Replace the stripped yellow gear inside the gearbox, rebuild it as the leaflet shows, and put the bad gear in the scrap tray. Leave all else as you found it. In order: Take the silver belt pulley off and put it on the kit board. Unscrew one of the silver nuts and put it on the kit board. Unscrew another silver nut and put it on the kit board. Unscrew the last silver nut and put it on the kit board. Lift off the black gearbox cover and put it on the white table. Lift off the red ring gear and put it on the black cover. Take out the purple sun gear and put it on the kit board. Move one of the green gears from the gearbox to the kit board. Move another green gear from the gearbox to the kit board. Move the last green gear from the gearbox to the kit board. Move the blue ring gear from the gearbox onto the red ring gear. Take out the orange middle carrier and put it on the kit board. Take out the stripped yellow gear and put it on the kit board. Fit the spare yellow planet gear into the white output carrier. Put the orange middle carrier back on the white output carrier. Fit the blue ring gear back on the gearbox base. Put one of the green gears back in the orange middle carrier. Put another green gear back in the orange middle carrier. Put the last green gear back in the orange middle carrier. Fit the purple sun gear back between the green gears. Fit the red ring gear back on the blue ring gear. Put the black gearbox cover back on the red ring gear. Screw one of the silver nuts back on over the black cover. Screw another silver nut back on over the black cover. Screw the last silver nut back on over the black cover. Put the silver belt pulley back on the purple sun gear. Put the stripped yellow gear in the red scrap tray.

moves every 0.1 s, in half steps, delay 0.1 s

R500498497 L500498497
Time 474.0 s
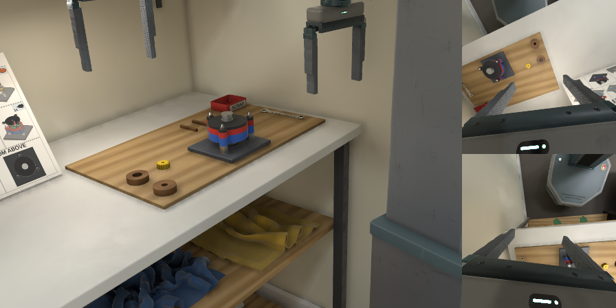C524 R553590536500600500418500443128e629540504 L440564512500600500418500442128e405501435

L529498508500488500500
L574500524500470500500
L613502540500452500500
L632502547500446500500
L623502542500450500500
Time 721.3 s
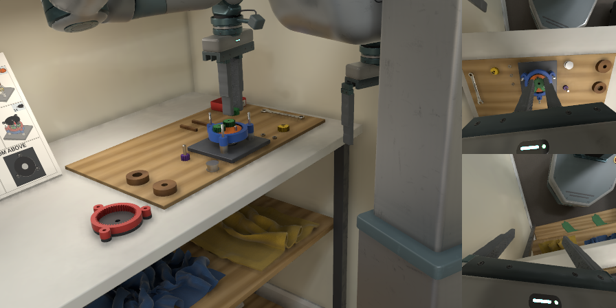C524 R574621535500600500410500456128e645571491 L495601535500600499441499419025e432527479

L500522497
hold
hold
hold
hold
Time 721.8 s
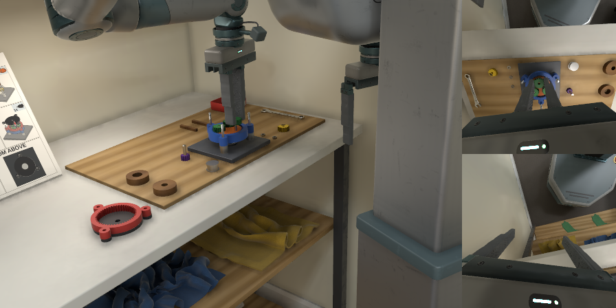C524 R574621535500600500410500456128e645571491 L496607536500600500441500419025e434530478

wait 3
L500500497500498500500
L503504497
L503508497
L503510497
L500510497
L499512499
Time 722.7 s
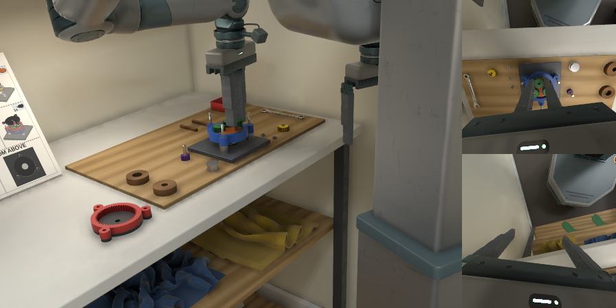C524 R574621535500600500410500456128e645571491 L496608536500600500442500418025e434531478

L497516497
L499498499
L496496498
hold
hold
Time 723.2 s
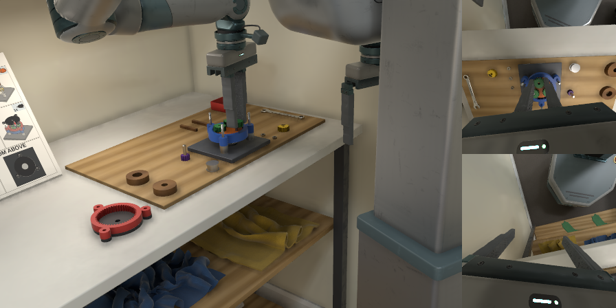C524 R574621535500600500410500456128e645571491 L496608536500600500442500419025e434531478

hold
hold
L500492497
L499486499
hold
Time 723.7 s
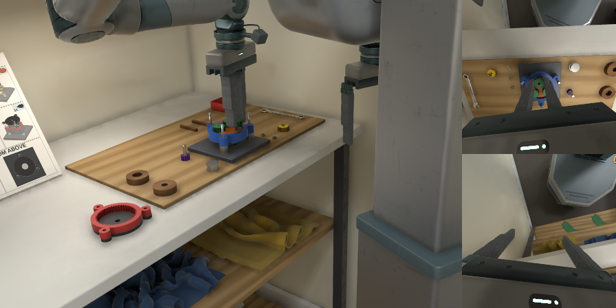C524 R574621535500600500410500456128e645571491 L496608536500600500442500418025e434531478

hold
L500496497
hold
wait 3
L499500496500498500500
L499504496
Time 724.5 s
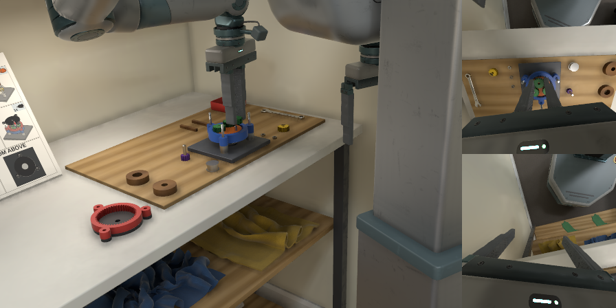C524 R574621535500600500410500456128e645571491 L496606536500600500442500418025e434531478

L499510496
L499512496
L500512497
L500510497
L499510499
